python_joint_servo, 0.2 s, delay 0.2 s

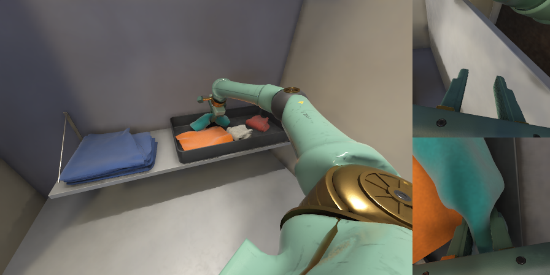R joints 96 59 -101 56 105 -68 132, 599 -574 325, 43 -17 -89, 81 -35 46, 22. L joints 65 66 -129 97 -11 42 96, 252 241 84, -1 -86 -51, 22 50 -84, 36. Torso joints 449. Base. Head -43 35. Camera 97 -60 703, 59 -56 -58, -68 -73 0
right.servo_j([1.681, 1.024, -1.767, 0.976, 1.833, -1.191, 2.301])
right.gripper.move(0.022)
left.servo_j([1.135, 1.157, -2.250, 1.701, -0.199, 0.740, 1.675])
left.gripper.move(0.036)
torso.move(0.449)
base.move(0.000, 0.000, 0.000)
head.move(-0.752, 0.619)

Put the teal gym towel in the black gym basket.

right.servo_j([1.655, 0.993, -1.759, 0.916, 1.845, -1.175, 2.272])
right.gripper.move(0.018)
base.move(0.000, 0.000, 0.001)
head.move(-0.750, 0.620)
